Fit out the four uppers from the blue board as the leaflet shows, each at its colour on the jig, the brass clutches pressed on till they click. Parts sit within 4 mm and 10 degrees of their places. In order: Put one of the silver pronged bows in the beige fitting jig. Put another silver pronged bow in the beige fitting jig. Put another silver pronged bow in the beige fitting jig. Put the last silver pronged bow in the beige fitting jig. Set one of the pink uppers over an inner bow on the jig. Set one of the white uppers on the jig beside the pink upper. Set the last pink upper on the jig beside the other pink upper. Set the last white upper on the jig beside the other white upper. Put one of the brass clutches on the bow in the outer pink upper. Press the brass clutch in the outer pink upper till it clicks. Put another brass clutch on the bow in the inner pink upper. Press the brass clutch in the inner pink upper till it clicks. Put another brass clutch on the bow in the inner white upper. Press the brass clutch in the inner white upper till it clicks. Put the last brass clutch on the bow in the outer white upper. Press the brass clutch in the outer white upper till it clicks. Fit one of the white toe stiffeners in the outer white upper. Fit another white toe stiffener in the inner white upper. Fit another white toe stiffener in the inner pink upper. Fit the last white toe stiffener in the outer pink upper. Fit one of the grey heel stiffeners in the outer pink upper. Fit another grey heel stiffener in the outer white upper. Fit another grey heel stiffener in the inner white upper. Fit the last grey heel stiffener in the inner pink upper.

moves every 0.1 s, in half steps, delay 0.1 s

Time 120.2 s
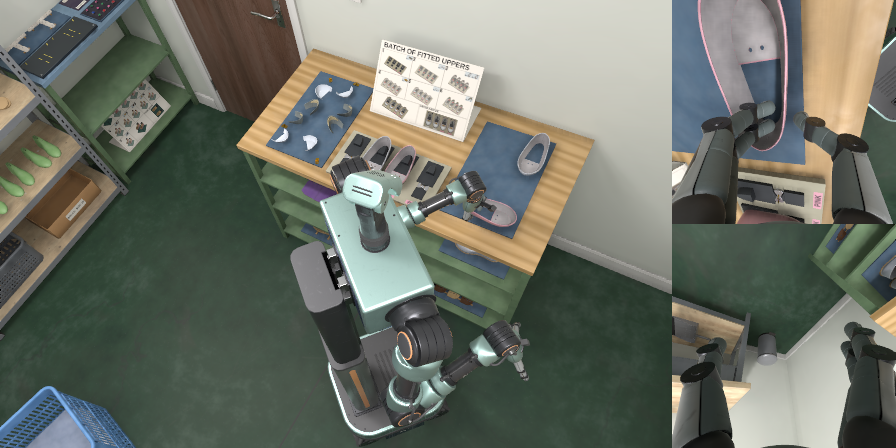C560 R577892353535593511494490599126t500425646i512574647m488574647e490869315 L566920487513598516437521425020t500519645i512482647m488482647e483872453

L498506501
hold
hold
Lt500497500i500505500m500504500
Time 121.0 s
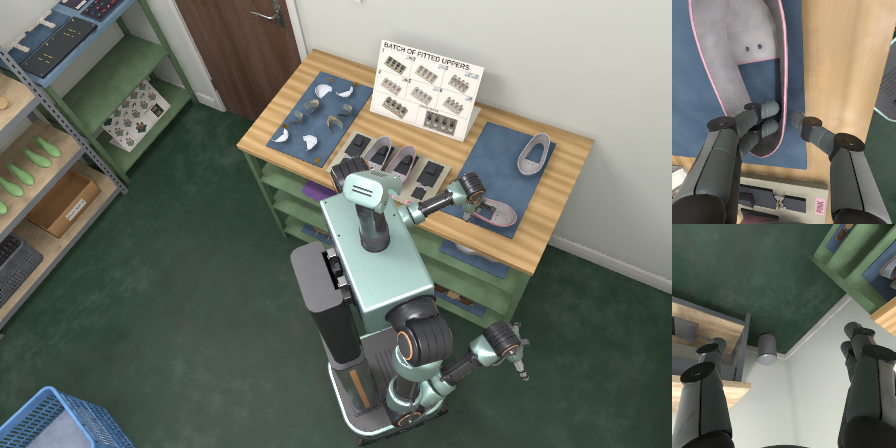C560 R577892353535593511494490599126t500425646i512574647m488574647e490869315 L566922487513598516437521425012t500516645i512487647m488487647e483872453

Lt500496500i500506500m500505500
Lt500496501i500506500m500505500
Lt500496501i500505500m500505500
Lt500495500m500505500
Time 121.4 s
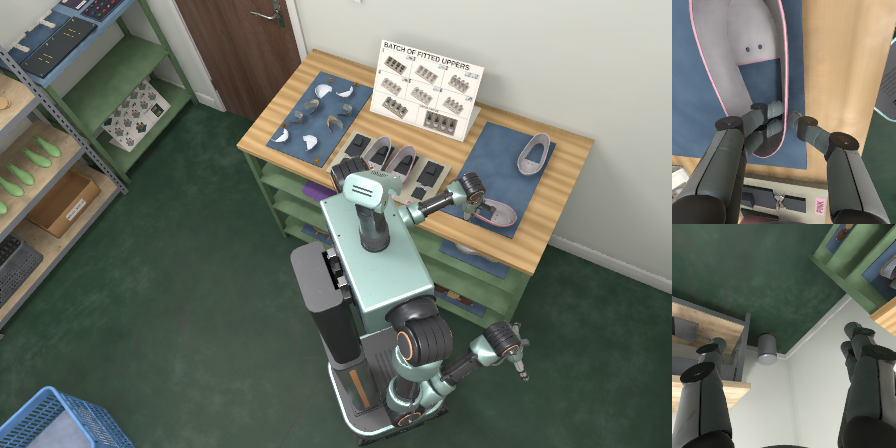C560 R577892353535593511494490599126t500425646i512574647m488574647e490869315 L566922487513598516437521425001t500511646i512493647m488492647e483872453

Lt500496498i500504498m500502499
Lt500489494i500510495m500508496
Lt500482490i500516492m500513493
Lt500480489i500516492m500515492
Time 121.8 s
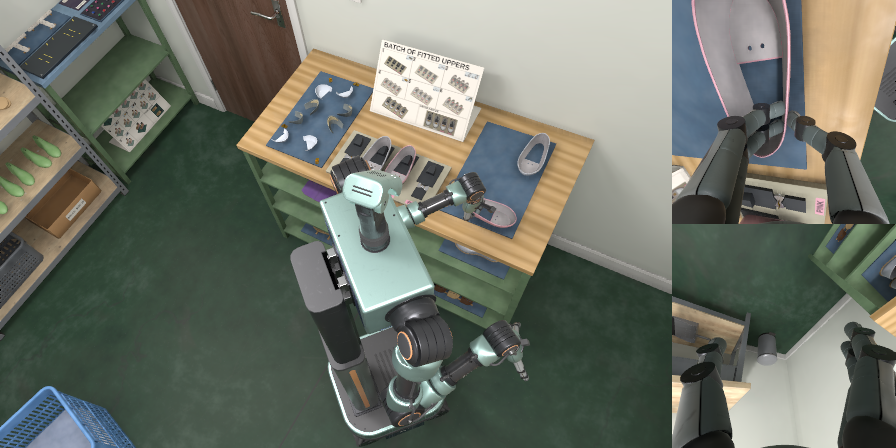C560 R577892353535593511494490599126t500425646i512574647m488574647e490869315 L566922487513598516437521425000t500509645i512495647m488494646e483872453

Li500516492m500515492
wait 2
L500486500
L496472502
L489456514498510501500
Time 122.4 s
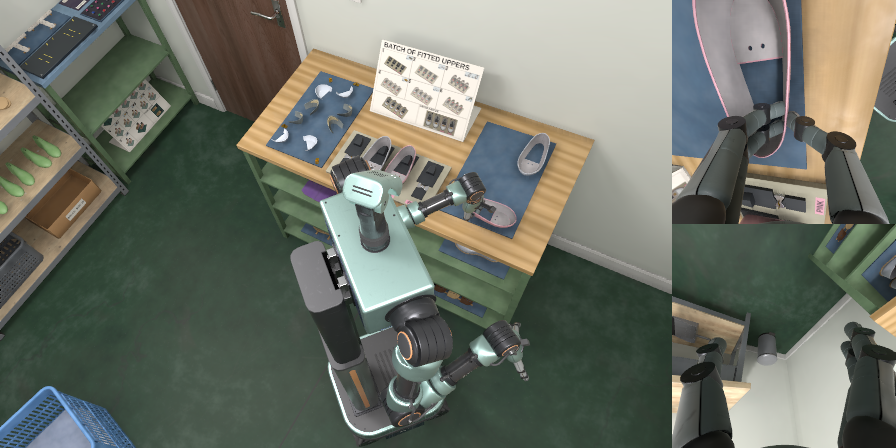C560 R577892353535593511494490599126t500425646i512574647m488574647e490869315 L566921487513598516437521425000t500509645i512495646m488495646e483872453

L479446529497524504500
L463450555498544505500
L447466576496560506500
L433484594496574506500
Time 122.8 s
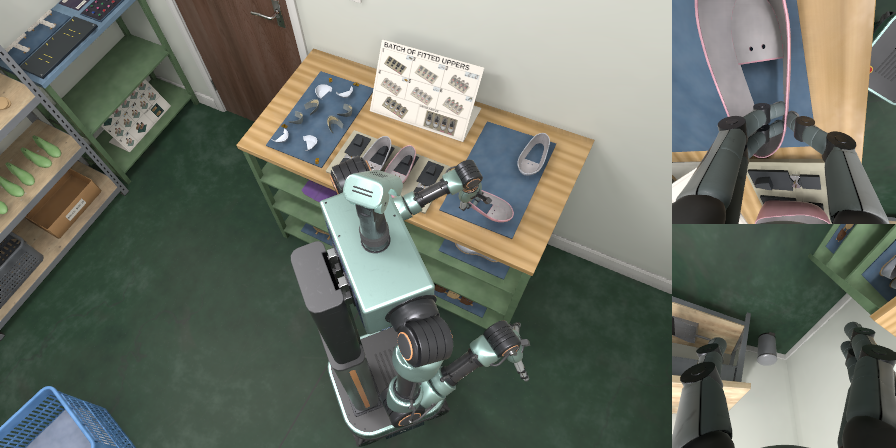C560 R577892352535593511494490599126t500425646i512574647m488574647e490869315 L562911493514598513425519437000t500509645i512495646m488495646e480871463

L429492603496582504500
L428498606495584503500
L429498603496584500500
L430496600496584497500
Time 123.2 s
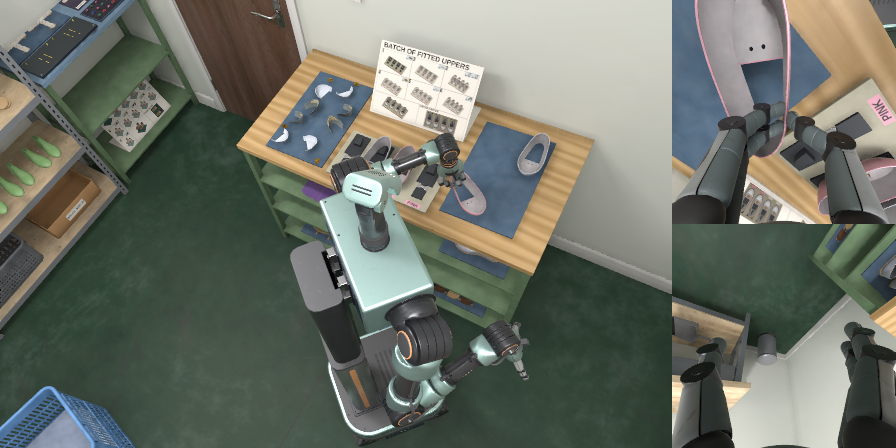C560 R577892353535593511494490599126t500425646i512574647m488574647e490869315 L548910514514599502402514487000t500509645i512495646m488495646e463859492

L434496591497578495500
L444498580497568495500
L452498569499558494500
L461500556499548494500
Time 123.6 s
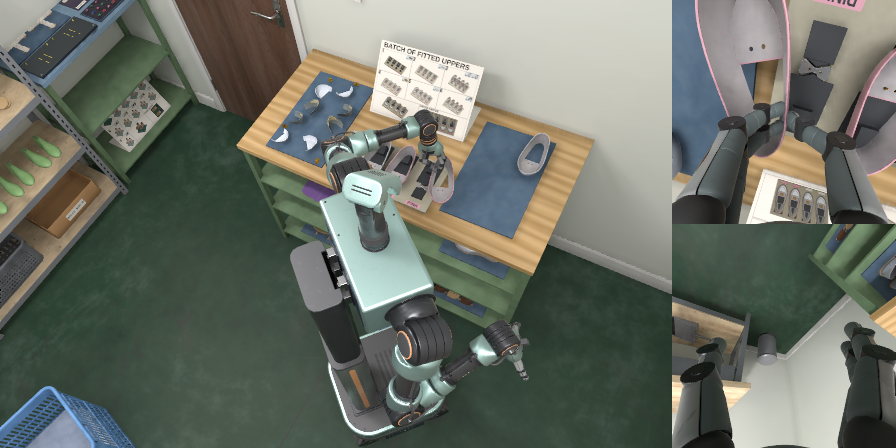C560 R577892353535593511494490599126t500425646i512574647m488574647e490869315 L534910534515599491410517541000t500509645i512495646m488495646e453842508

L467502541499538494500
L480502526500524496500
L487502513502514499500
L494502505500506500500
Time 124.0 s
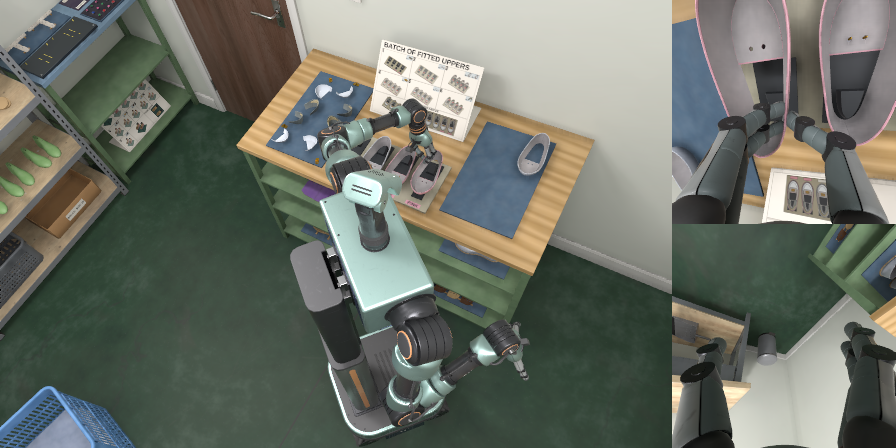C560 R577892353535593511494490599126t500425646i512574647m488574647e490869315 L528910544516598486426521564000t500509645i512495646m488495646e452836512

L497500499500502500500
hold
hold
hold
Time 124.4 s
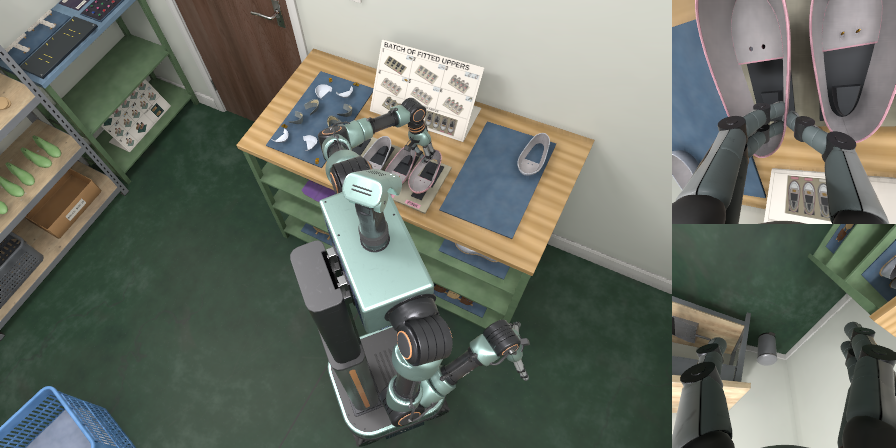C560 R577892353535593511494490599126t500425646i512574647m488574647e490869315 L527911545515598486428521566000t500509645i512495646m488495646e452837512

hold
hold
L498496496
hold
L498496496
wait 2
L501504497497502499500
L503512496495502498500
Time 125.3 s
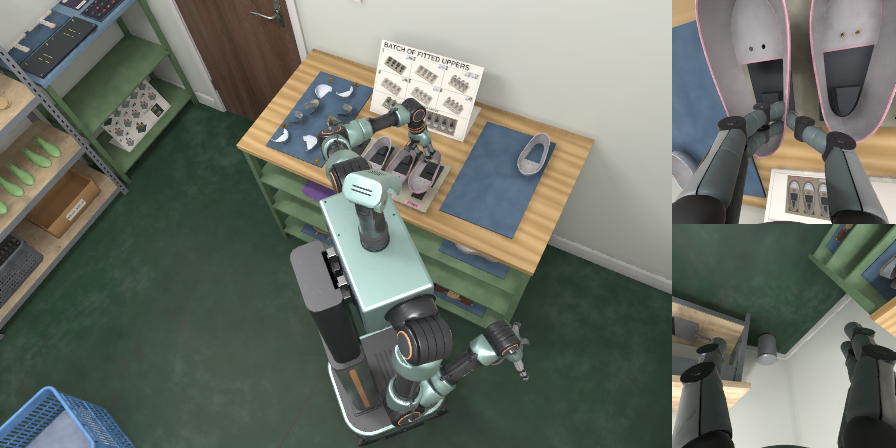C560 R577892353535593511494490599126t500425646i512574647m488574647e490869315 L527911545515598486428521566000t500509645i512495646m488495646e452836512

L503520496494502496500
L501526497
L501524497
L498518496
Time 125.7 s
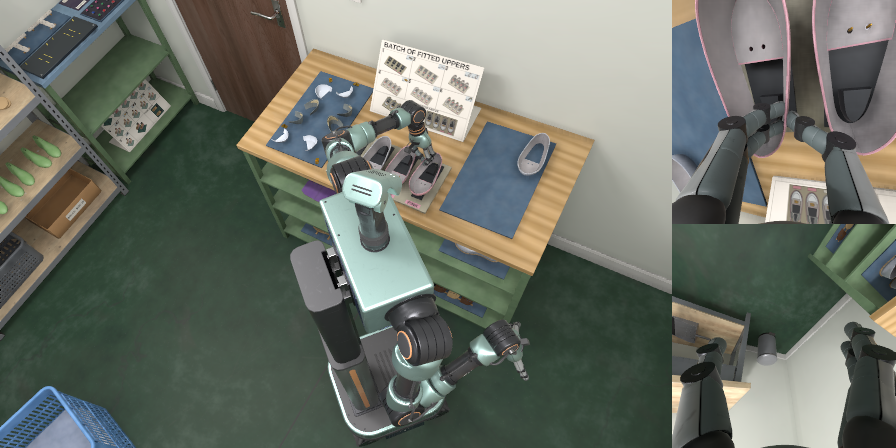C560 R577892353535593511494490599126t500425646i512574647m488574647e490869315 L528916544517597482429525566000t500509645i512495646m488495646e455840510

L499512498
L499508498
L499504498
L497500499
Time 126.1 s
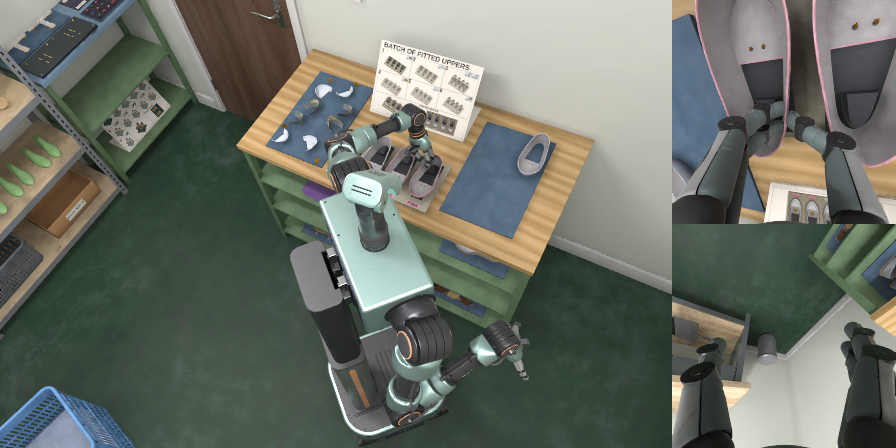C560 R577892353535593511494490599126t500425646i512574647m488574647e490869315 L528919544517597482429524566000t500509645i512495646m488495646e456842508

hold
hold
hold
hold
hold
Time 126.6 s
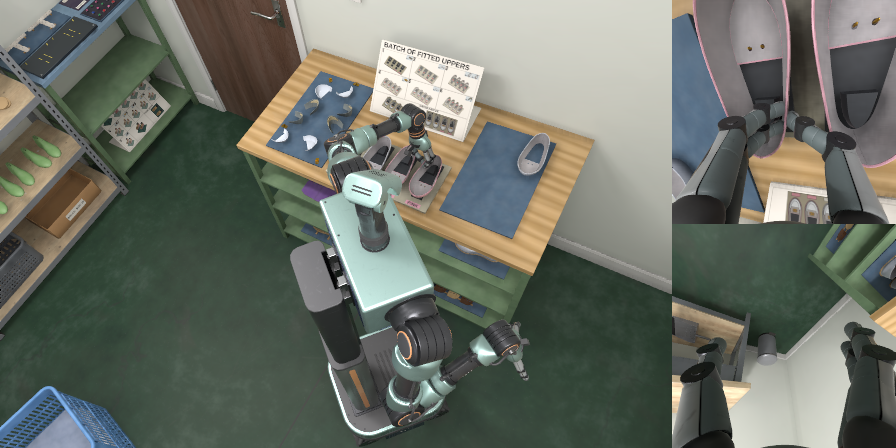C560 R577892353535593511494490599126t500425646i512574647m488574647e490869315 L528919544517597482429524566000t500508645i512495646m488495646e456842508

hold
Lt500490495i500509496m500507497
Lt500499500i500501500m500501500
Lt500502500i500499500m500499500
Lt500503500i500497500m500497500
Lt500503499i500496499m500496499
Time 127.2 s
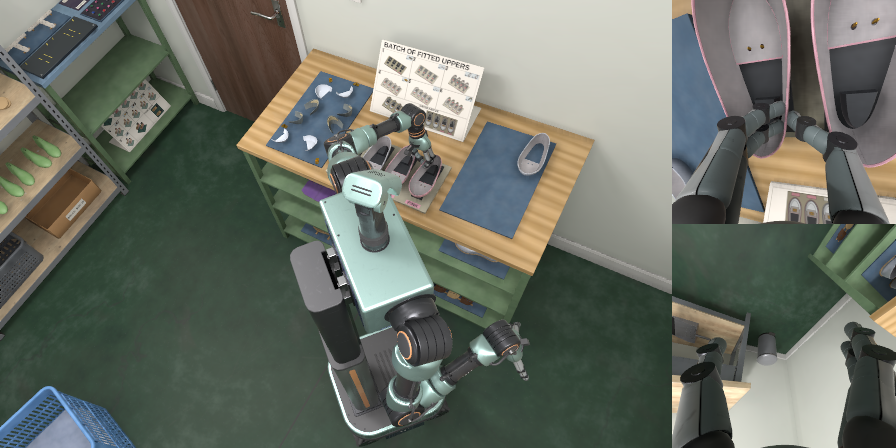C560 R577892353535593511494490599126t500425646i512574647m488574647e490869315 L528919544517597482429524566000t500511645i512494647m488493646e456842508

L499500498499500498500t500506500i500491500m500492500
L499498498t500505500
L499496498500500500500t500503501
hold
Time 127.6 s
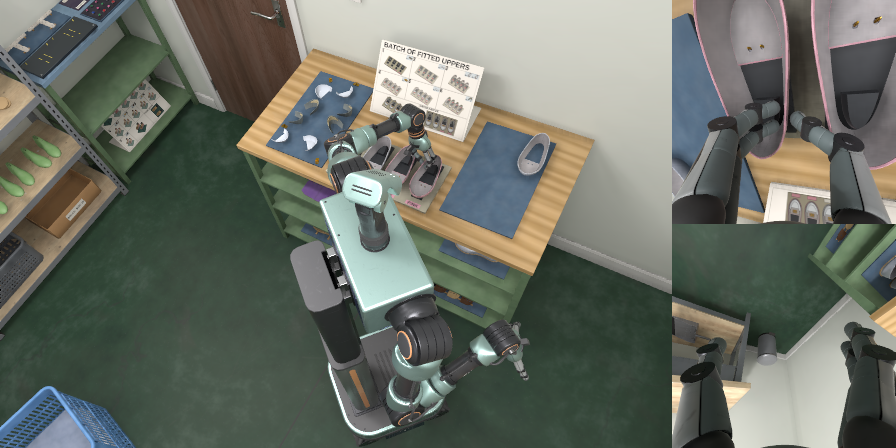C560 R577892353535593511494490599126t500425646i512574647m488574647e490869315 L528919544517597482429525566012t500516645i512486647m488487646e456842508

hold
L496494497
L496488500
L494480501
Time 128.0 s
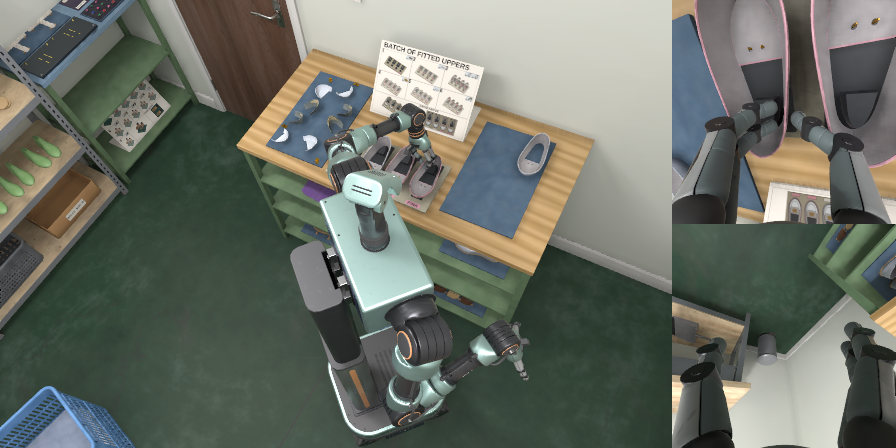C560 R577892353535593511494490599126t500425646i512574647m488574647e490869315 L527919545517597482429525566014t500516646i512485647m488485646e456842508

L494472501
L496472500
L496478502
L498486501
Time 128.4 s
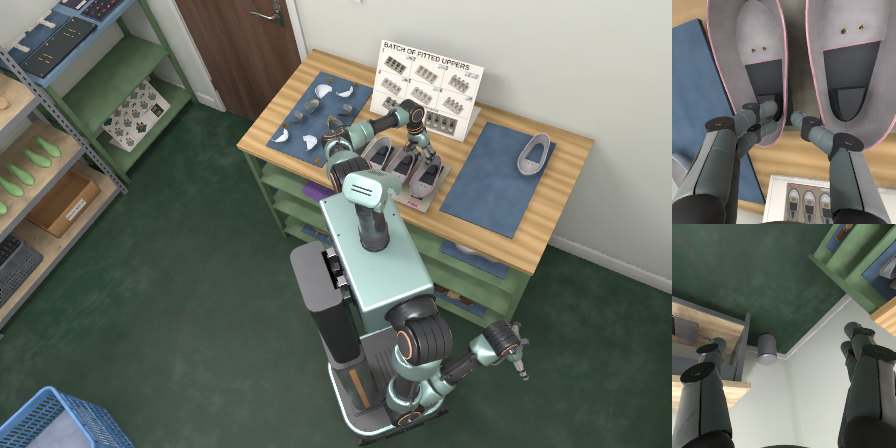C560 R577892353535593511494490599126t500425646i512574647m488574647e490869315 L527914545517597482429525566014t500516646i512485647m488485646e454839511

hold
hold
L498496496
hold
hold
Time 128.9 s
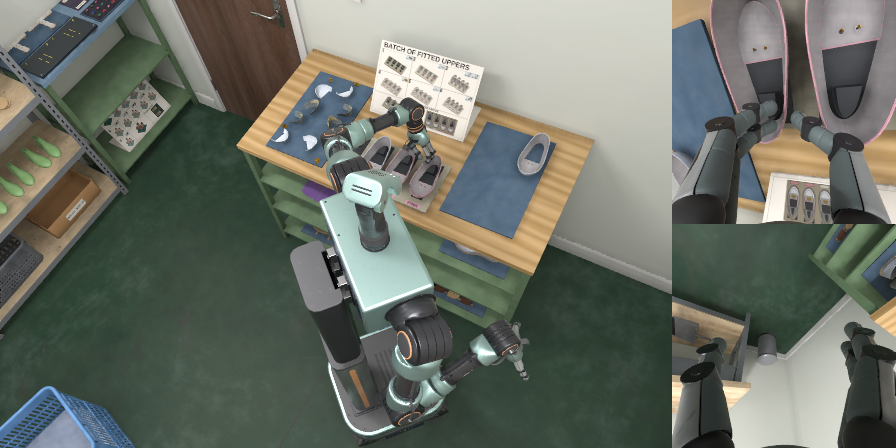C560 R577892353535593511494490599126t500425646i512574647m488574647e490869315 L527913546517597482429525566014t500516646i512485647m488485646e454838511

hold
L499488498t500503500i500497500m500497501
L498480496501496502500
L498476492504482507500m500497500
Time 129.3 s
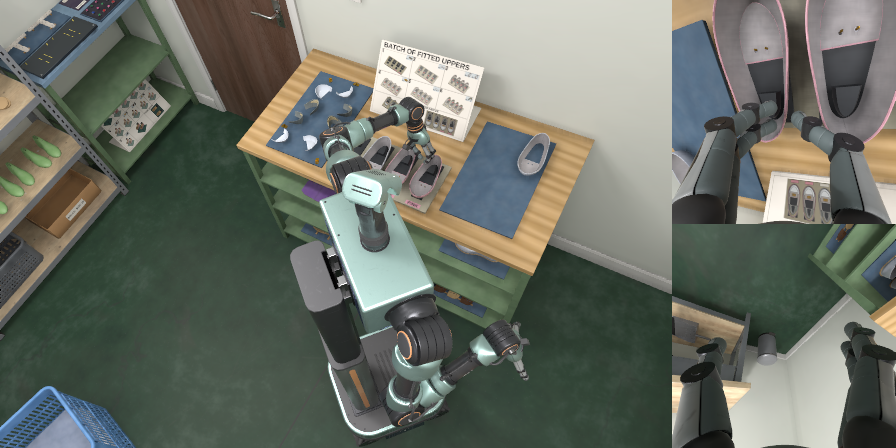C560 R577892353535593511494490599126t500425646i512574647m488574647e490869315 L527912546517597482429525566016t500517646i512484647m488484647e453837512

L500476487508466512500
L501484484511460512500
L500490487511462512500
L500494491506474508500
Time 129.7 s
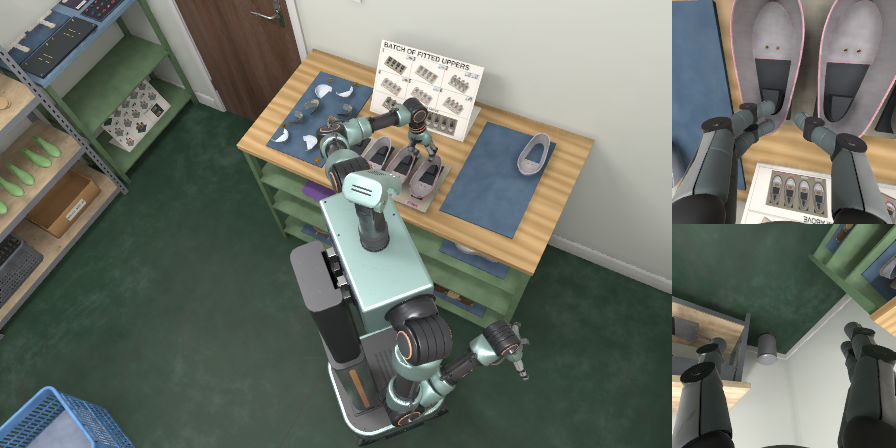C560 R577892353535593511494490599126t500425646i512574647m488574647e490869315 L527908544512599491414515549020t500519646i512482647m488482646e451834513

L501494493504482504500
hold
hold
L498498496500500500500
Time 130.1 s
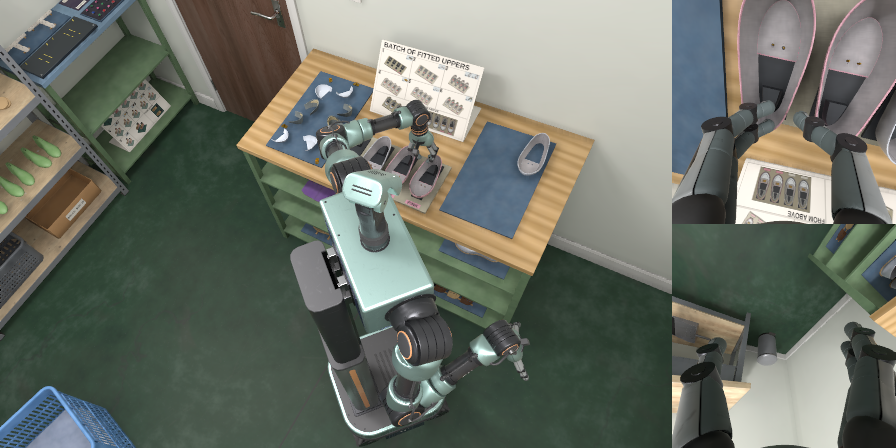C560 R577892353535593511494490599126t500425646i512574647m488574647e490869315 L527908543510599495409511539020t500519646i512482647m488482646e450835512

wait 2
B501503494
B503507482
B506513468
L499500503 B508517457
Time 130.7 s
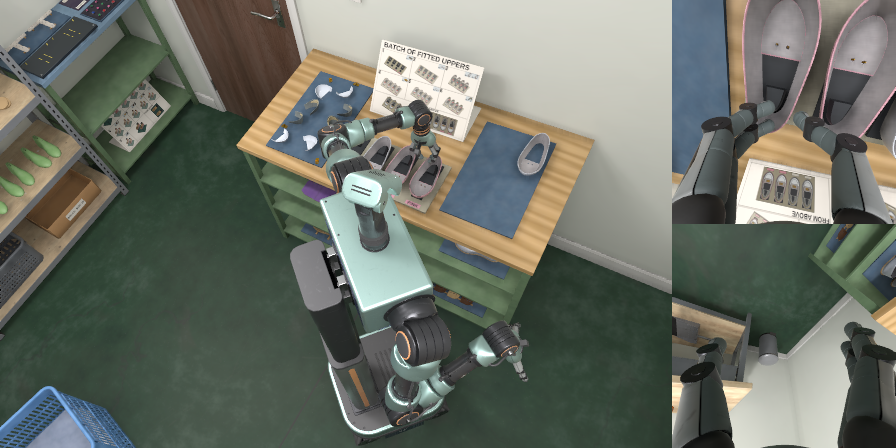C560 R576892351535593511496490599126t500425646i512574647m488574647e489869316 L530908543510599495410511541020t500519646i512482647m488482646e453835514

B510522446
B511525437
B513527430
B514528426
